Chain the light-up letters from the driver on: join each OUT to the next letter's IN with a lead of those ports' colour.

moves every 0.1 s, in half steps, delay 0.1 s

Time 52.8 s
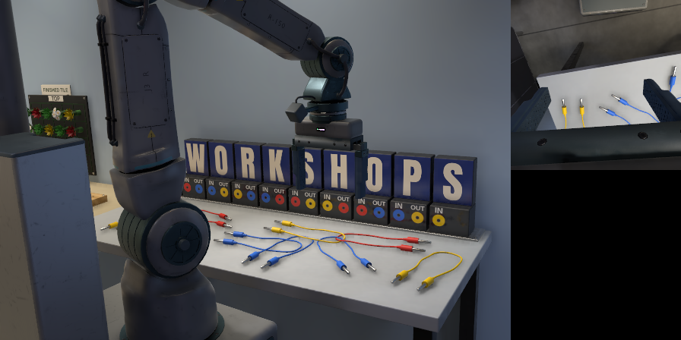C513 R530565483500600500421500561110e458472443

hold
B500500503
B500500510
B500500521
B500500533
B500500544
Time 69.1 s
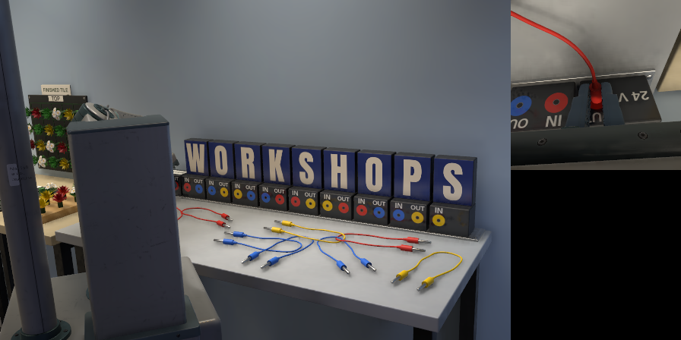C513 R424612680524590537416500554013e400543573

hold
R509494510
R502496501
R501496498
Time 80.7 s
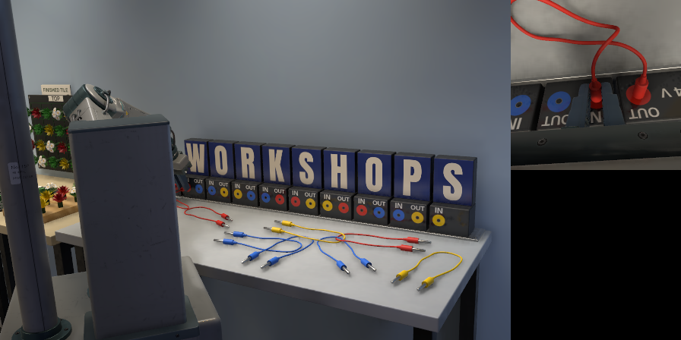C513 R436611674525588539416500554013e400532569

hold
hold
R498500499
R498494495
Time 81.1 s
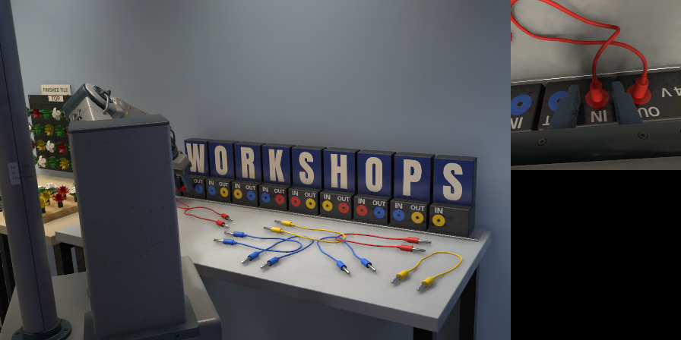C513 R436611673525588539416500554038e400531569

R498476478501496498500
R505458455501486498500
R517452425500472500500
R532458403500458500500
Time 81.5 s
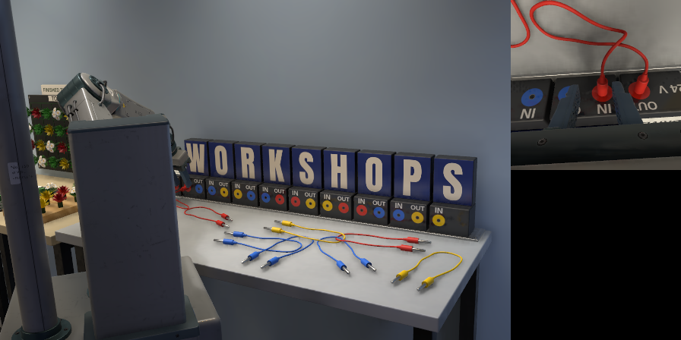C513 R436606667523588541413500549038e399525565

R544472390500450500500
R548484385500446500500
R552492385500444500500
R555496388500444500500
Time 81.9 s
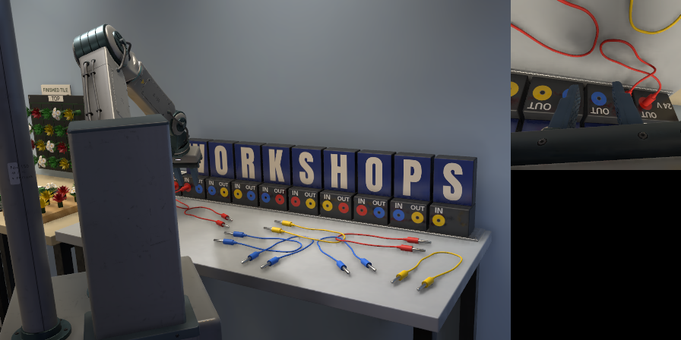C513 R445601646508588547401500516038e415499552

R555498393500446500500e631444436
R554502397500448500500
R553504394500448500500
R557506389499446497500
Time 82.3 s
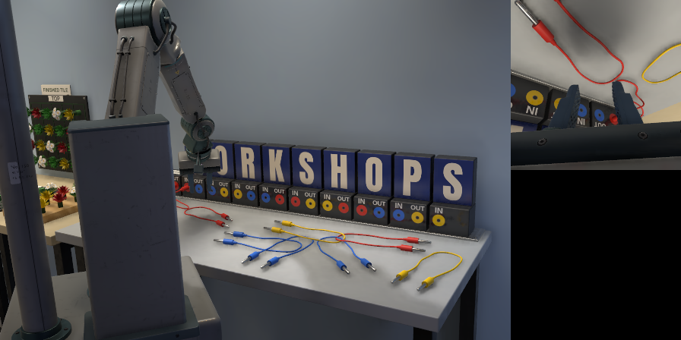C513 R456601624491588547402500480038e442486538

R558508385499444497500
R558510385498444499500
R559510384499444502500
R560510382499444502500
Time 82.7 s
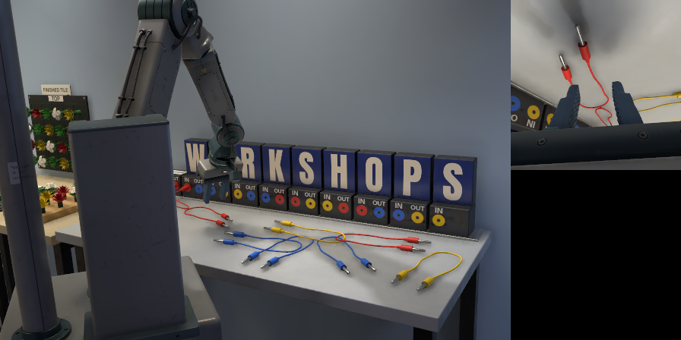C513 R468602601475588540417501445038e457482527

R558510381498444499500
R557508385498446499500
R549510397498452499500
R544510412498462499500
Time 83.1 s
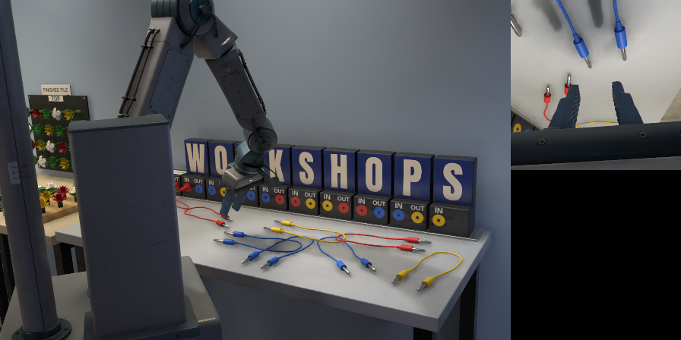C513 R479603577461588528443501418038e465482519

R532508435498474499500
R521504457498484499500
R511502478
hold
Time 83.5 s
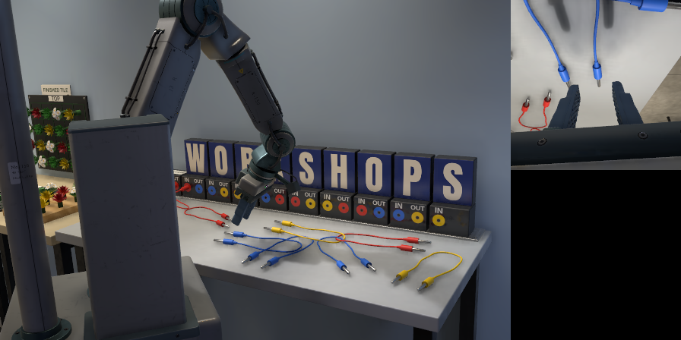C513 R485604565458588521457501410038e470482517

hold
R499502502
R491512505
R480524512499500502500
R470540516
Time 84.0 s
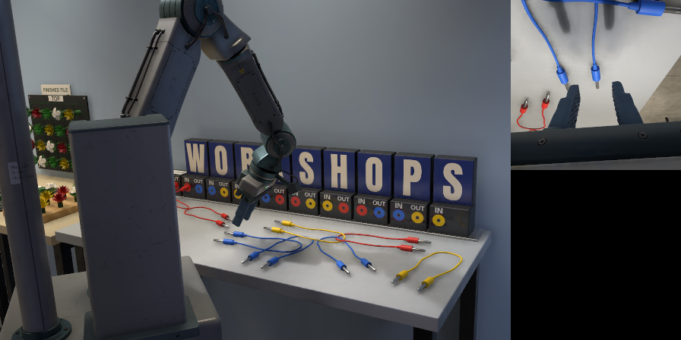C513 R484605565458588520457500410038e470482517

R467552517
R473554515
R481548510
R491536505
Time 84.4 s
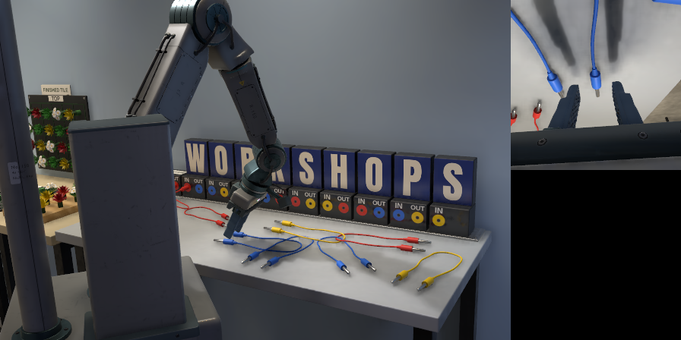C513 R478615569457588520458500409038e474486523

R497524503
R499512502
hold
R500504500500500500462
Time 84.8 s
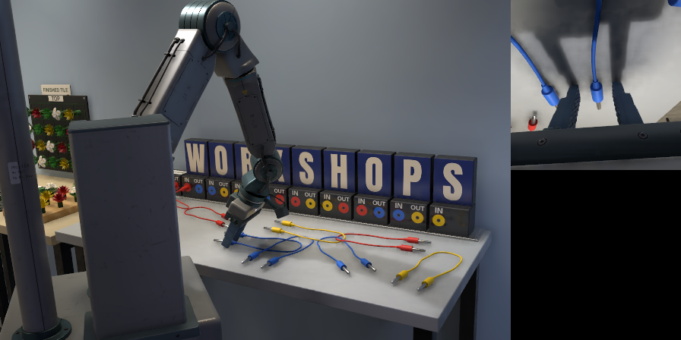C513 R477620569457588520458500409038e477489525

hold
hold
hold
hold
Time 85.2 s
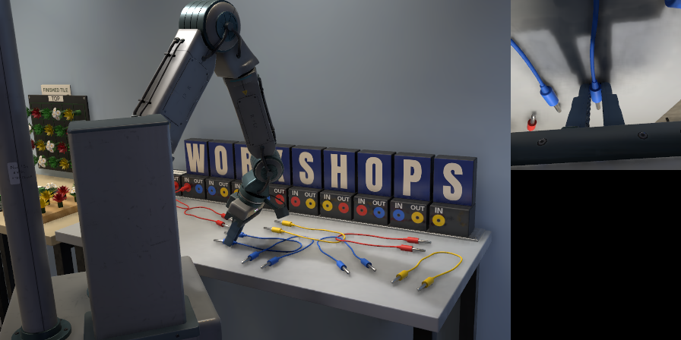C513 R477620569457588520458499409013e477489525

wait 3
R496480509501504498500
R490456520501512498500
R473436547500530500500
R458436574499548502500
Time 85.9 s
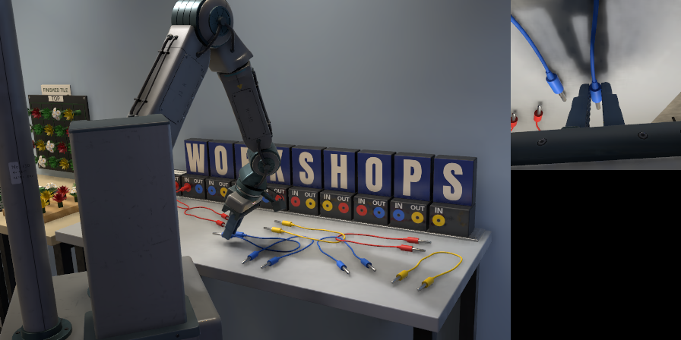C513 R476614572459588522453500412013e474487523

R446450597499558502500
R440466607500562500500
R439480611502564501500
R439488611502564501500
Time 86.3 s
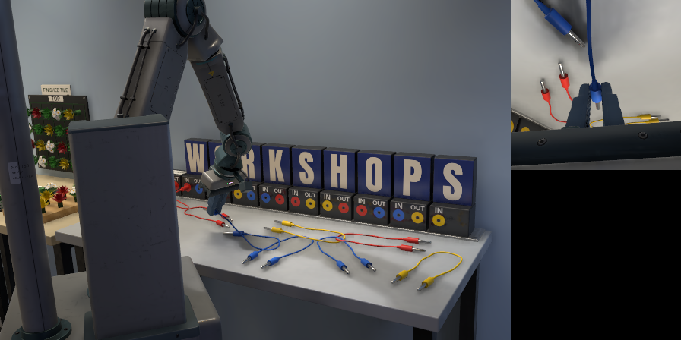C513 R465605591471588536422499438013e461481522

R441496610502564501500
R441500610500562500500
R447502602500558500500
R451504590499552502500e411522557
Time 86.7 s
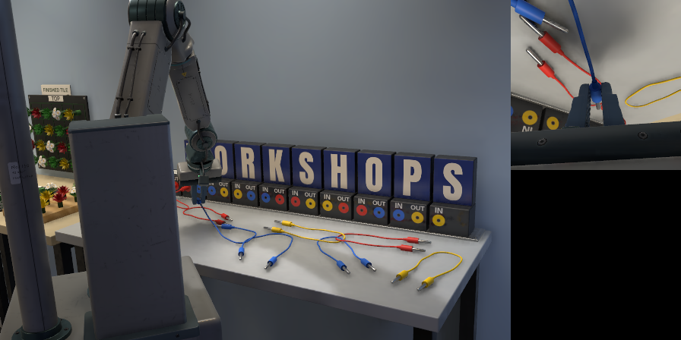C513 R453605613489588545403499477013e451483531

R459506583499550502500e401528553
R463508582500550500500e385538556
R462510586500550500500e371550554
R464512591500552500500e357570557
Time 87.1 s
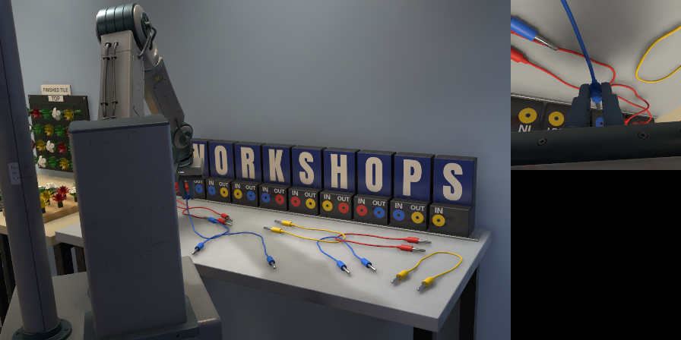C513 R445606630505589546401499511013e431488542

R470516598500556500500e349598561
R477516596500552500500e372608557
R488516585500542500500e413602551
R503514564500528500500e458578541
